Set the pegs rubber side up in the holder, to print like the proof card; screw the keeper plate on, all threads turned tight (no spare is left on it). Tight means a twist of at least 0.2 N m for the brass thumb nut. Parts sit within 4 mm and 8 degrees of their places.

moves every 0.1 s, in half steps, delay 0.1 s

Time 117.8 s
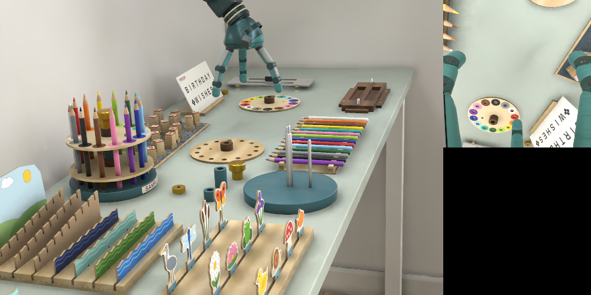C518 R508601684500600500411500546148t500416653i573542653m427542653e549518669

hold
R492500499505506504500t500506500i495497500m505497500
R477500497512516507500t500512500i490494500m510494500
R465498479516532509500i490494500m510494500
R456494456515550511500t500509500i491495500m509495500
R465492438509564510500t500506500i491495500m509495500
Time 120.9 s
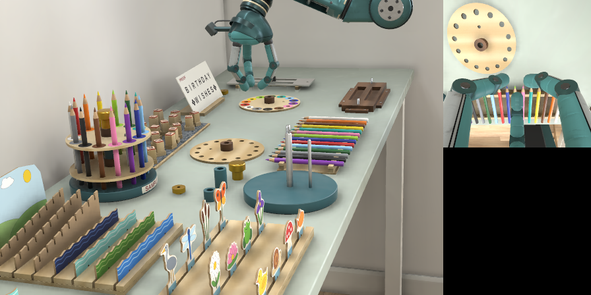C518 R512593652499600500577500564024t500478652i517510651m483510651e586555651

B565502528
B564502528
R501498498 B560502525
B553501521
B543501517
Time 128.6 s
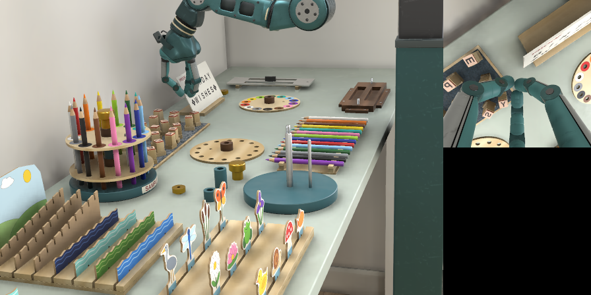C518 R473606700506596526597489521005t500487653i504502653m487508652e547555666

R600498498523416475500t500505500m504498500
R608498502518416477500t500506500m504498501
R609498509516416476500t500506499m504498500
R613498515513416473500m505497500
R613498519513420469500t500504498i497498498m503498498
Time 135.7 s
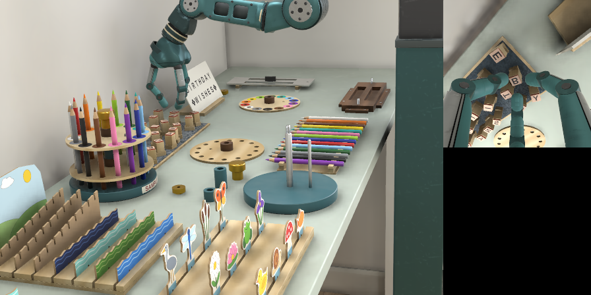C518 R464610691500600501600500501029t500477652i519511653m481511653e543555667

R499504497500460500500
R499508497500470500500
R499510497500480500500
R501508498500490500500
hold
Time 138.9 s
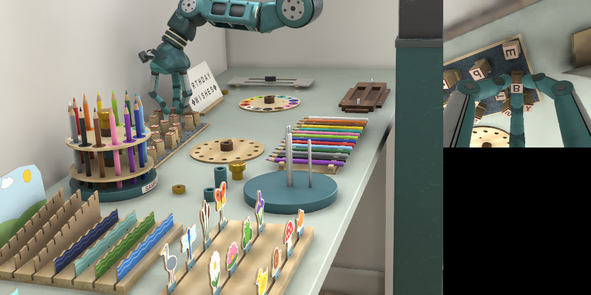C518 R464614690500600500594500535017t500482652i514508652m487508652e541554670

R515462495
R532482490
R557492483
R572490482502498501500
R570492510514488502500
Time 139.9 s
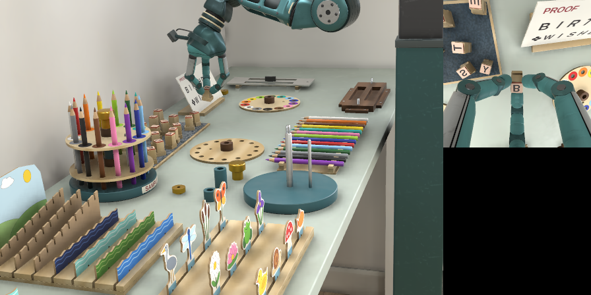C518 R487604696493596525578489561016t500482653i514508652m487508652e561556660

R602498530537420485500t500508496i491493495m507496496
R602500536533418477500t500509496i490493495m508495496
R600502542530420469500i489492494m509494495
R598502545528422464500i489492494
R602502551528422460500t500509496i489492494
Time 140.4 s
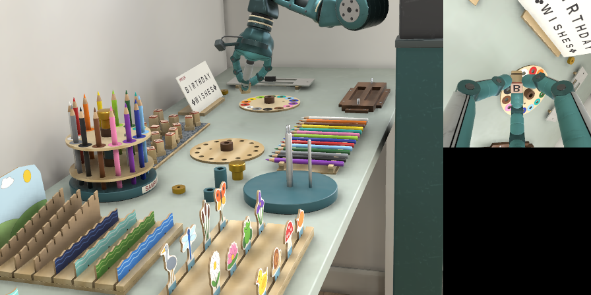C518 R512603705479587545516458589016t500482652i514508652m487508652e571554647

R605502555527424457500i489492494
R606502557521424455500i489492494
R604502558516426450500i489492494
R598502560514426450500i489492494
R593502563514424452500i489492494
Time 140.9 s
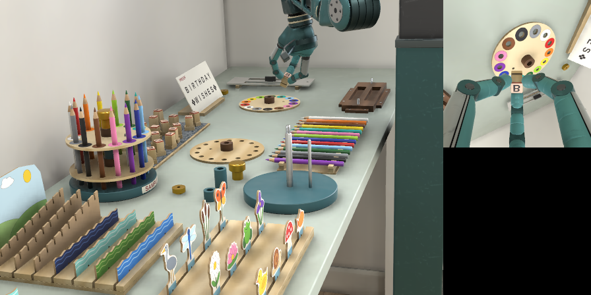C518 R539604719478586547443450565016t500482652i514508652m487507652e565554642

R590504566508422454500i489492494
R589504567500422454500i489492494
R587502571492420456500i489492494
R584502574485420457500i490492494
R578504574481422457500i490492494
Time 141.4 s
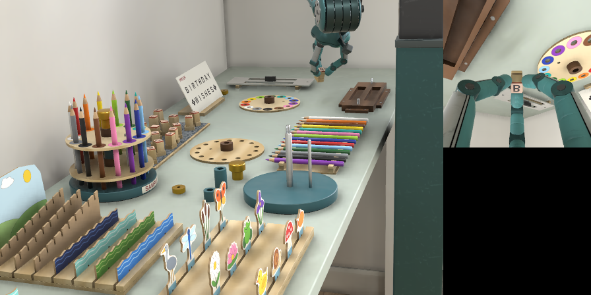C518 R562605734482592534402479505016t500482652i514508652m487507652e558555650

R567502567476424460500i490491494
R557502550474432463500i490491494
R551502528474442468500i490491494
R547502502477458473500i490491494
R542498487481474477500i490491494
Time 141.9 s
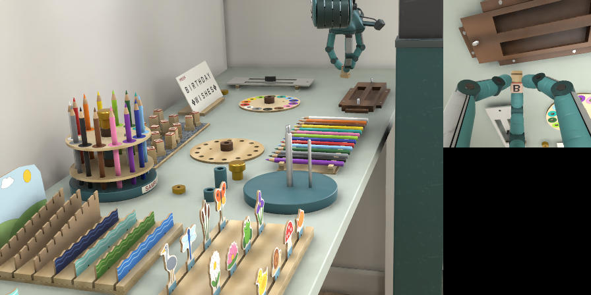C518 R578606747498600509413503450016t500482652i514508652m487507652e558556668

R532498485487486484500t500508496i491492495m507496496
R520502489491492490500t500507497i493493496m505497497
R511516494i493493496
R503530499i493493496m505497498
R500532500i493493496
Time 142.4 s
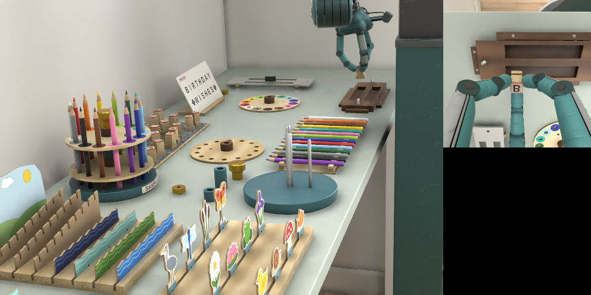C518 R587607744513599496425507434017t500482652i514508652m487508652e559556669

R498526499i493493496
R500516500i493493496
Ri493493496
Ri493493496
Ri493493496
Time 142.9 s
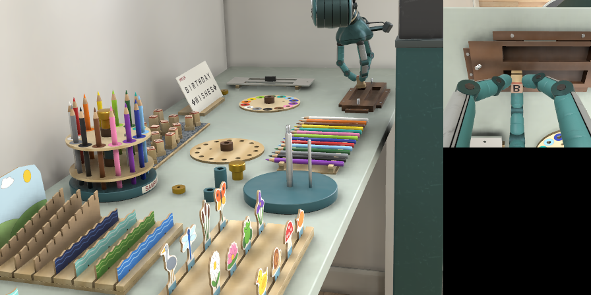C518 R587613744513599496425507435017t500482652i514508652m487508652e559556669

Ri493493496
R500500504i493493496
R503500508i493493496
R504500510i493493496
R503502508i493493496
R500506504i493493496
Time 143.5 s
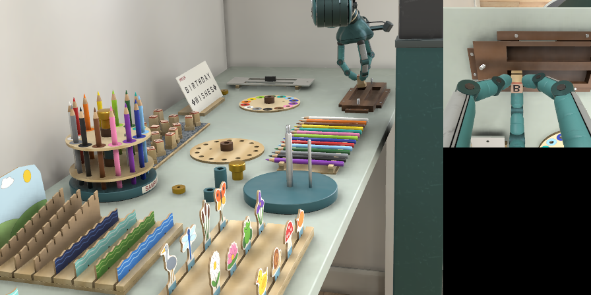C518 R588613745513599496425507435017t500482652i514508652m487508652e559556671

R499506502i493493496
R497502503i493493496
R495500502i493493496
R496502500i493493496
R498504499503500503500i493493496
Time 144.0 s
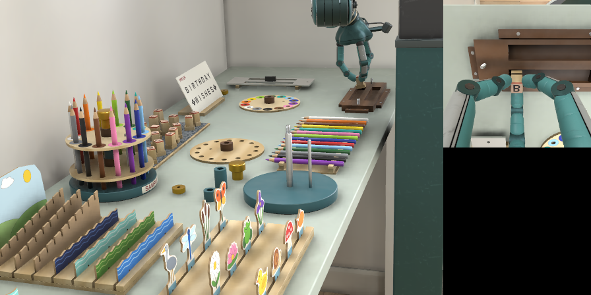C518 R587614746513599496425507435017t500482652i514508652m487508652e559556672

R503506497508500508500i493493496
R508506497512500512500i493493496
R509506499515500511500t500508497i493493496
R509506504505500509500i493493496
R506506507492500508500i493493496
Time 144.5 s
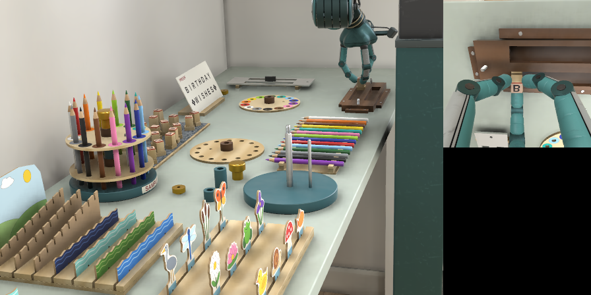C518 R588616746506600504424507435017t500482652i514508652m487508652e559556668

R503504508490500504500i493492495
Ri493492495
R499500502i493492495
Ri492492496
Rt500507497i493493497
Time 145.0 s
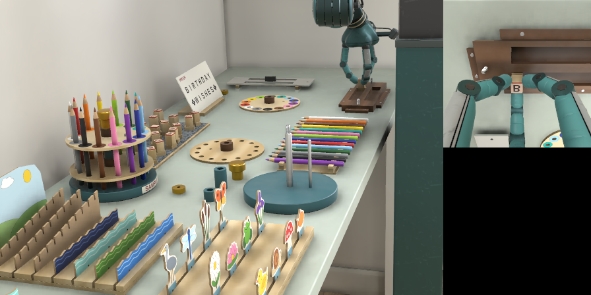C518 R589616747503600499424502435017t500482653i514508652m487508652e560556672

Rt500503499i497497499m502498499
Rt500499500i500500499m499500500
Ri501500499
Rt500498500i501501500m498501500
Rt500498500i502501500m498501500
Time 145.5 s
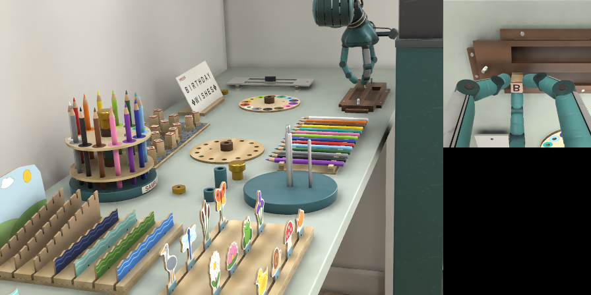C518 R589616747503600499424502435020t500481653i516509652m486508652e560556672

Ri502501500m498501500
Rm498501500
Rm498501500
R500492500m498501500
R500482500
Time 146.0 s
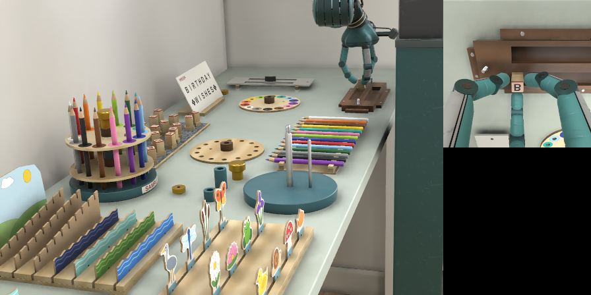C518 R589616747503600499424502435024t500479653i518510652m483510652e560556672

R501472498
R501466498
R490472494500496500500
R475484487500490500500
R452494476497484501500
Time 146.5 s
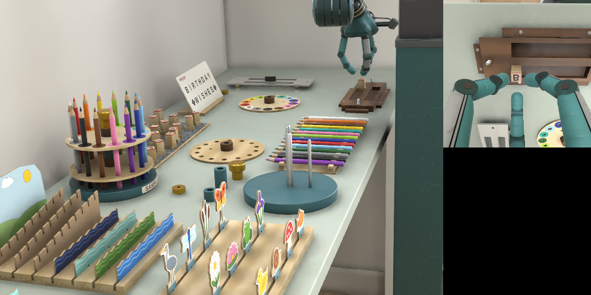C518 R588609746503600499425502433025t500479653i518510652m482510652e560556671

R431496467497476501500
R410498456500468500500
R396498448500464500500
R392498442499462502500
R390498441499460502500
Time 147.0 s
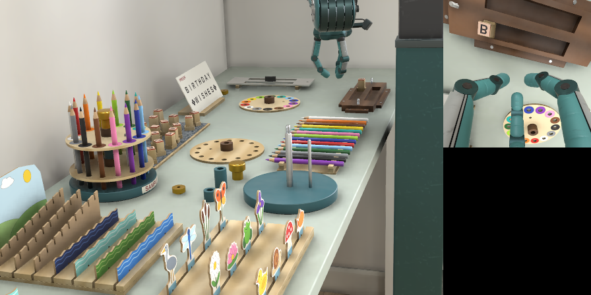C518 R569608737504600499442502419025t500479653i518510652m482510652e558556658

R390500441499460502500
R388502440498460504500
R390502437498460504500
R391500435498458504500
R391500435498458504500
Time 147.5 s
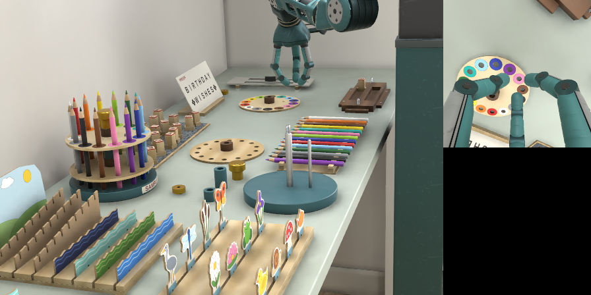C518 R538608720503600500478501402025t500479653i518510652m482510652e566554647

R391502433497460503500
R392502431497460501500
R394502428499460502500
R396502426498460504500
R397502425497458503500
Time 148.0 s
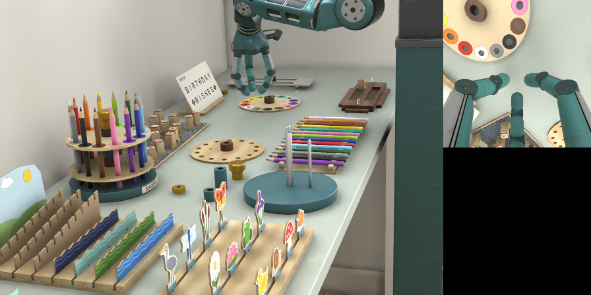C518 R511608702503600501515501401025t500479653i518510652m482510652e571555654

R398502423497458501500
R399504421497460501500
R400504417497460501500
R401504415497458503500
R405502415497460503500
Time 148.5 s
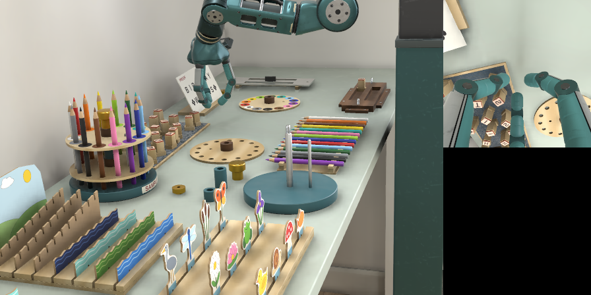C518 R485609681502600501549500413025t500479653i518510652m482510652e560556662

R406502413497460501500
R407502411499460502500
R409504412499460502500
R411504411497460501500
R414504410497460501500
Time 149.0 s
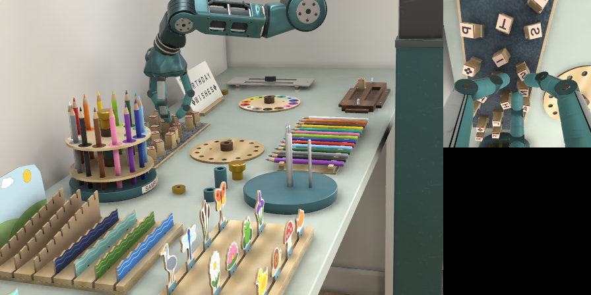C518 R461610659501600501577500436025t500479653i518510652m482510652e541554659

R419504414497462501500
R426504422499466502500
R435504432498470504500
R448504444499476502500
R462504460497482501500
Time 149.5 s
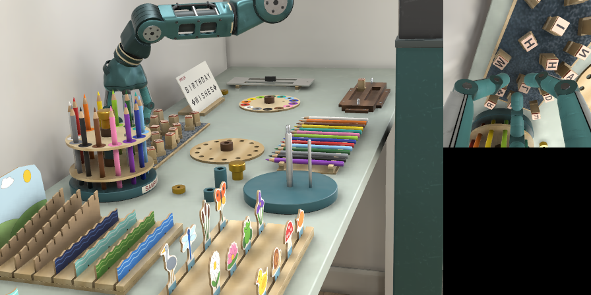C518 R443611640501600501592500461025t500479653i518510652m482510652e522548651

R473504471497488501500
R486504486499492502500
R494500493
hold
hold
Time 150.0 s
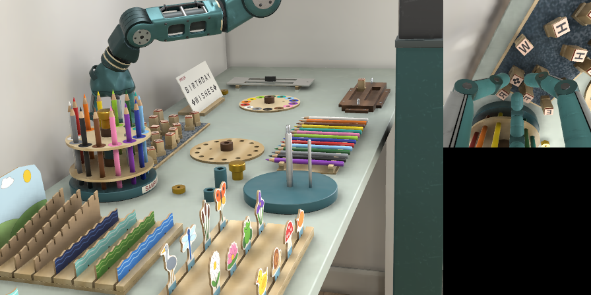C518 R437612633500600500596500471025t500479653i518510652m482510652e516544648

R499510502500502500500i501500500m499500500
R499520502t500499499i502501500m499501500
R497520501498502499500
R497516501
hold
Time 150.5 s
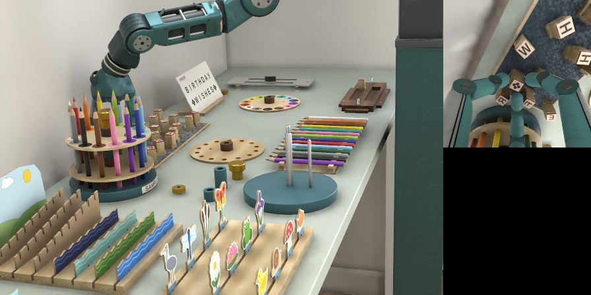C518 R437616633500600500595500470027t500478652i519511652m481511652e515543648

hold
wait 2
Rt500502500i498499500m502499500
Rt500504500i496498500m504498500
hold
Rt500504500i496498500m504497500
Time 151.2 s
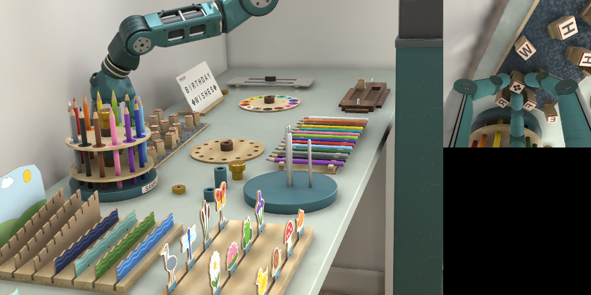C518 R437616633500600500595500470025t500479652i518511652m482510653e514543648

Rt500504500i496497500m505497500
Rt500504501i499500500m501500500
Rt500499500i498499499m502499499
Rt500503498i494496496m506496496
Rt500506496i489494494m511494494
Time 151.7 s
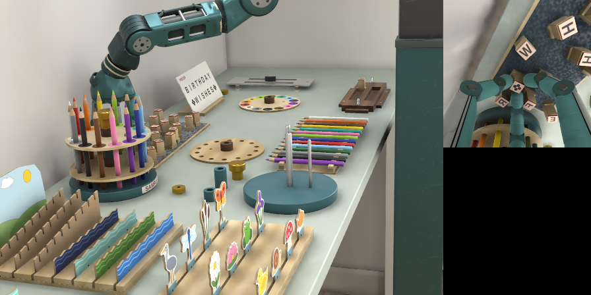C518 R437616633500600500595500470019t500483653i516509653m485509653e514543648

Rt500508496i488493494m512493494
hold
hold
R500484500
R500468500
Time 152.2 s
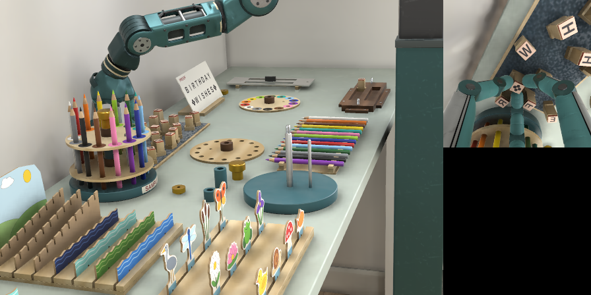C518 R437616633500600500595500470017t500485651i515509652m486508652e514543648

R500454500
R504450502
R516462509
R531482519
R549492533
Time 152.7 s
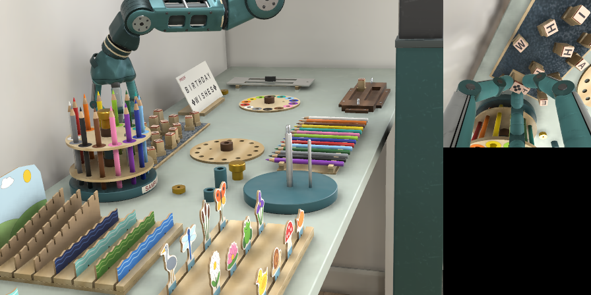C518 R439606634500600500595500470017t500485651i515509652m486508652e517545649

R562490548500502500500
R561490571497516497500
R555494592494530493500
R566498592493542486500
R586500579489548480500
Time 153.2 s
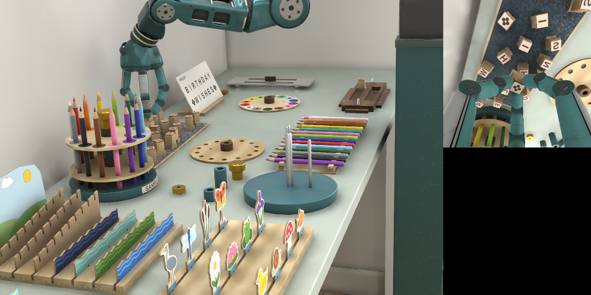C518 R454604651502600496590496457016t500485651i515509652m486508652e531552656

R600500568490548478500
R606500564493548480500
R608500562495548481500
R608500562495550485500
R608500564498552488500
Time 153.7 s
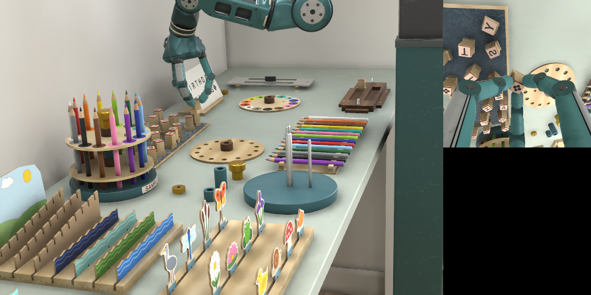C518 R480603668515598484561478424016t500485651i515509652m486508652e546555662

R607500566500556489500
R606500568500560489500
R606502568502564490500
R606502568503568488500
R606502568503572488500
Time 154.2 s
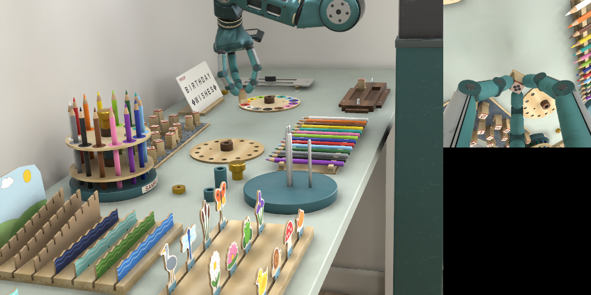C518 R508603685512596476512474404016t500485651i515509652m486508652e563556660

R606502568505578487500m512494494
R606504568506582485500
R606504568506586485500
R608504569506588485500
R605502570507586483500
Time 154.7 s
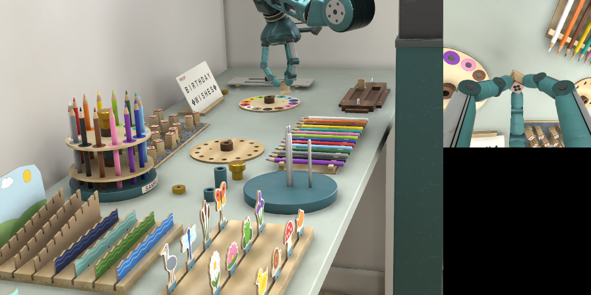C518 R533604701503596473449478417016t500485651i515509652m486508652e565555653

R606504572507584483500
R604504574507580488500
R606504574508574490500
R603504575510566491500i488494495m512494494
R602506577511558494500i488494495m512494494
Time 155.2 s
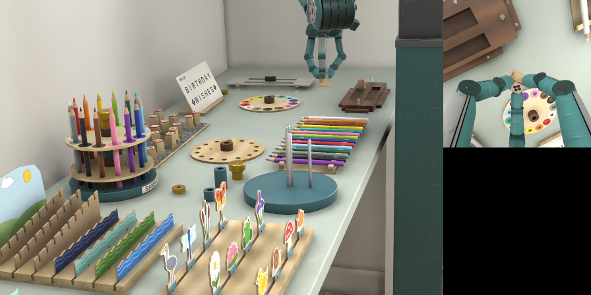C518 R562605721493598480403489478016t500485651i515509652m486508652e558556662

R602504577514550497500i488494494m512494494
R600504576518542499500i488494494m512494494
R593504569521536502500i488495494m512494494
R584504554521530502500i488495494m513494494
R572502526515528500500i488495494m513494494
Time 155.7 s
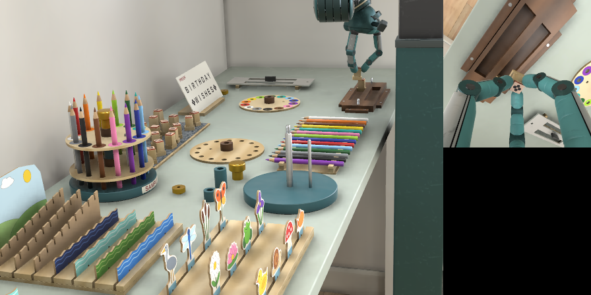C518 R585606738487599495402488514016t500485651i515509652m486508652e561554679

R558500500507526499500i488495494m513495494
R539500490503520499500i488495494m513495494
R524502490503512499500i488495494m513495494
R509516493500506500500i488495494m513495494
R503530497i488495494m513495494
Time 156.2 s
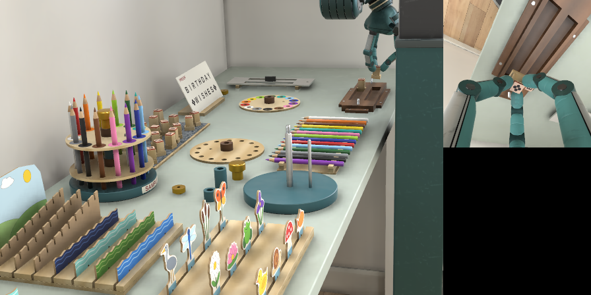C518 R598606740487599505406486532016t500485651i515509652m486508652e565553682

R500532500i488495494m513495494
R499526502501500498500i488495494m513495494
R500516500i488495494m513495494
R500506500i488495494m513495494
Ri488495494m513495494
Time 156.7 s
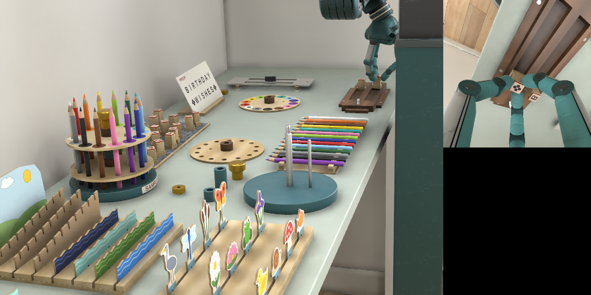C518 R599613740487599505407487533016t500485651i515509652m486508652e565554681

Ri488495494m513495494
Ri488495494m513495494
R498500504i488495494m513495494
R498500510i488495494m513495494
R499500513499502497500i488495494m513495494
R499500513i488495494m513495494
R499502508499500497500i488495494m513495494
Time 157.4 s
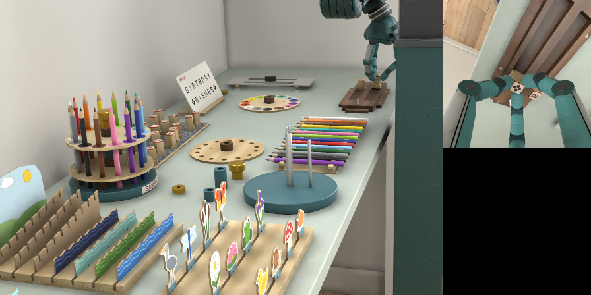C518 R598613741488599505407487534016t500485651i515509652m486508652e566553683

R500506504i488495494m513495494
R502506501i488495494m513495494
R504502500i488495494m513495494
R505500498i487495494m513495494
R505502498t500506498i487495494m513495494
